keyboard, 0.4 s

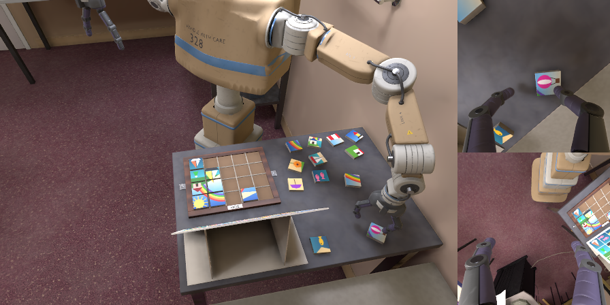R -383 426 837, 0 100 0, 82 0 -57, 126, tips 0 -74 146, 0 74 147. L 432 815 424, 0 100 1, 80 1 -60, 67, tips 0 42 146, 0 -41 147. Base. Camera 860, -1 75 66, 100 1 0

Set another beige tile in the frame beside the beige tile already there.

L> d22 f10 s12 q3
